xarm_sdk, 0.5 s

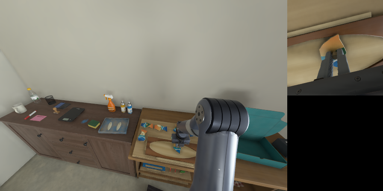R 475 -3 46, 8 -5 -100, 7 -100 6, 12. Base. Camera 29 170 732, 84 16 -52, 19 -98 0
arm.set_servo_cartesian([475.1, -3.3, 46.1, 176.6, -4.5, 4.4])
arm.set_gripper_position(90)
base.move(0.0, 0.0, 0.0)

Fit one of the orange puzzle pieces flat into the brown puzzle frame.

arm.set_servo_cartesian([475.0, -3.5, 60.4, 176.6, -4.5, 4.4])
arm.set_gripper_position(0)
base.move(-0.1, 0.0, 0.0)
